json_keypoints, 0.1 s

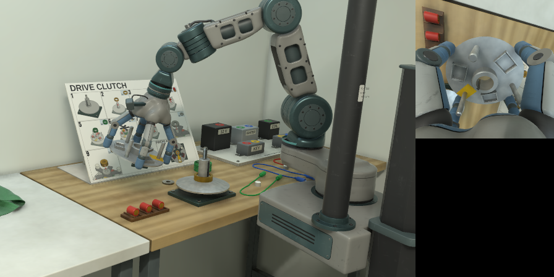R 459 353 949, 22 19 -96, 91 -40 13, 141, tips 0 -81 158, 82 0 158, 0 79 158, -79 0 158. Base. Camera -763 976 1315, 80 -55 -23, -55 -83 7
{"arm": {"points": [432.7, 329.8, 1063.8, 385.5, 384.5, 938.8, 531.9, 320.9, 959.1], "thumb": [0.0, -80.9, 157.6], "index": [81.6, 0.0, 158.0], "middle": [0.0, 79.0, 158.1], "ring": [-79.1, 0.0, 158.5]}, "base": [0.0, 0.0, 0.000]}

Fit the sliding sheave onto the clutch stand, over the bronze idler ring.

{"arm": {"points": [412.8, 282.9, 1093.7, 387.1, 353.5, 975.1, 497.2, 258.2, 984.2], "thumb": [0.0, -62.0, 159.7], "index": [52.5, 0.0, 160.7], "middle": [0.0, 50.8, 159.9], "ring": [-51.4, 0.0, 160.4]}, "base": [0.1, 0.0, 0.000]}
